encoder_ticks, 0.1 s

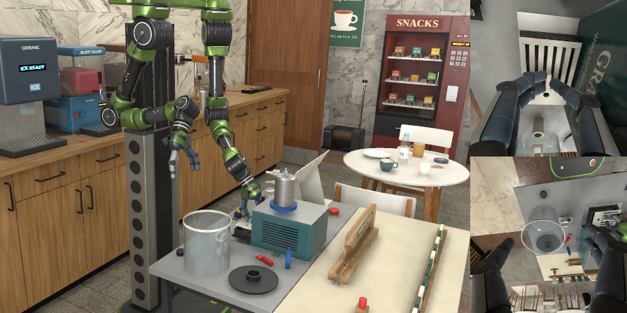R joints -3 -36 143 -41 -98 -91, 267 -286 1094, 18 0 -98, 3 100 0, 111, tips 0 -65 146, 12 64 147, -12 63 146. L joints -42 -4 75 -41 -44 -115, 404 1 834, 6 0 -100, 100 -2 6, 3, tips 0 10 145, 12 -10 146, -12 -10 147. Torso joints 833. Base. Camera 1189 -1554 1623, -47 84 -29, 87 50 3
2018,1641,3675,1582,932,1010,111,0,-65,146,12,64,147,-12,63,146,1566,2004,2902,1579,1552,736,3,0,10,145,12,-10,146,-12,-10,147,833,0,0,2048

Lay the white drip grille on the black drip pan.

2017,1642,3674,1582,932,1009,112,0,-65,146,12,64,147,-12,64,146,1571,2007,2899,1588,1553,728,0,0,-1,141,12,1,141,-12,2,141,833,0,0,2048
